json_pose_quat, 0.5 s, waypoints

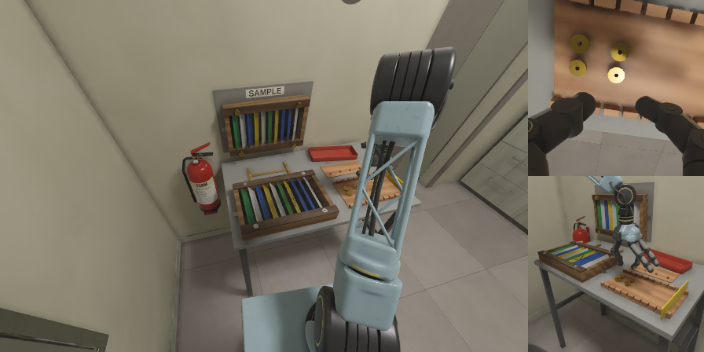R 616 -414 118, 0 0 -100, 22 -98 0, 40, tips 0 -33 176, 30 124 157, 0 30 178, -30 125 157. Base. Camera 21 191 796, 71 -10 -70, -15 -99 0
{"arm": {"position": [0.616, -0.414, 0.118], "rotation": [0.000, 0.994, 0.110, 0.001], "gripper": 0.040, "thumb": [0.000, -0.033, 0.176], "index": [0.030, 0.124, 0.157], "middle": [0.000, 0.030, 0.178], "ring": [-0.030, 0.125, 0.157]}, "base": [0.000, 0.000, 0.000]}

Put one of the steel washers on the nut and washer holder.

{"arm": {"position": [0.617, -0.414, 0.117], "rotation": [-0.001, 0.994, 0.110, 0.000], "gripper": 0.097, "thumb": [0.000, -0.072, 0.182], "middle": [0.000, 0.069, 0.183], "ring": [-0.030, 0.124, 0.157]}}
